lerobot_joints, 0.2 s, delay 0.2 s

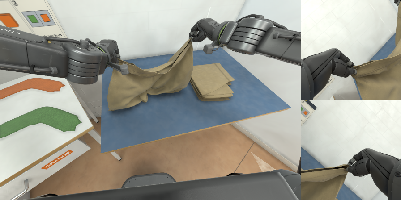R joints 119 68 -109 122 40 -41 68, 575 -217 349, 58 14 -80, 78 21 60, 0, tips 13 40 103, 18 50 105, 3 41 106, -11 39 102, -23 40 92. L joints 137 35 -127 132 39 -63 110, 516 79 317, 49 -6 -87, -86 11 -50, 0, tips 13 -32 105, 18 -44 106, 4 -42 105, -11 -38 102, -23 -40 92. Torso joints 684. Base. Head -5 52. Camera 128 -8 567, 60 -6 -79, -9 -100 0
{"right_j1.pos": 118.6, "right_j2.pos": 68.3, "right_j3.pos": -109.2, "right_j4.pos": 121.8, "right_j5.pos": 39.6, "right_j6.pos": -40.7, "right_j7.pos": 67.8, "right_grip.pos": 0, "right_thumb_x.pos": 13.1, "right_thumb_y.pos": 39.9, "right_thumb_z.pos": 103.0, "right_index_x.pos": 18.0, "right_index_y.pos": 49.7, "right_index_z.pos": 105.2, "right_middle_x.pos": 3.3, "right_middle_y.pos": 40.7, "right_middle_z.pos": 105.6, "right_ring_x.pos": -10.5, "right_ring_y.pos": 38.6, "right_ring_z.pos": 101.8, "right_little_x.pos": -23.0, "right_little_y.pos": 40.3, "right_little_z.pos": 92.2, "left_j1.pos": 136.9, "left_j2.pos": 35.0, "left_j3.pos": -127.3, "left_j4.pos": 132.1, "left_j5.pos": 39.4, "left_j6.pos": -63.2, "left_j7.pos": 110.3, "left_grip.pos": 0, "left_thumb_x.pos": 13.2, "left_thumb_y.pos": -31.9, "left_thumb_z.pos": 105.2, "left_index_x.pos": 18.2, "left_index_y.pos": -44.0, "left_index_z.pos": 106.1, "left_middle_x.pos": 3.8, "left_middle_y.pos": -42.5, "left_middle_z.pos": 104.9, "left_ring_x.pos": -10.8, "left_ring_y.pos": -38.3, "left_ring_z.pos": 102.5, "left_little_x.pos": -23.2, "left_little_y.pos": -40.0, "left_little_z.pos": 92.0, "t1.pos": 684.4, "forward.pos": 0.0, "left.pos": 0.0, "turn_left.pos": 0.0, "pan.pos": -5.3, "tilt.pos": 52.5}

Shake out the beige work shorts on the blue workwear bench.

{"right_j1.pos": 119.2, "right_j2.pos": 64.2, "right_j3.pos": -105.5, "right_j4.pos": 116.0, "right_j5.pos": 38.7, "right_j6.pos": -38.5, "right_j7.pos": 68.7, "right_grip.pos": 0, "right_thumb_x.pos": 19.4, "right_thumb_y.pos": 77.1, "right_thumb_z.pos": 73.7, "right_index_x.pos": 16.6, "right_index_y.pos": 26.0, "right_index_z.pos": 92.9, "right_middle_x.pos": 4.7, "right_middle_y.pos": 27.4, "right_middle_z.pos": 97.0, "right_ring_x.pos": -10.5, "right_ring_y.pos": 38.6, "right_ring_z.pos": 101.8, "right_little_x.pos": -22.9, "right_little_y.pos": 40.3, "right_little_z.pos": 92.2, "left_j1.pos": 139.0, "left_j2.pos": 40.2, "left_j3.pos": -125.0, "left_j4.pos": 127.6, "left_j5.pos": 36.8, "left_j6.pos": -61.2, "left_j7.pos": 104.0, "left_grip.pos": 0, "left_thumb_x.pos": 20.5, "left_thumb_y.pos": -77.3, "left_thumb_z.pos": 72.9, "left_index_x.pos": 14.1, "left_index_y.pos": -16.5, "left_index_z.pos": 90.1, "left_middle_x.pos": 4.3, "left_middle_y.pos": -30.0, "left_middle_z.pos": 97.5, "left_ring_x.pos": -10.4, "left_ring_y.pos": -38.7, "left_ring_z.pos": 102.1, "left_little_x.pos": -23.2, "left_little_y.pos": -40.2, "left_little_z.pos": 91.9, "t1.pos": 683.7, "forward.pos": 0.0, "left.pos": 0.0, "turn_left.pos": 0.0, "pan.pos": -5.3, "tilt.pos": 52.5}
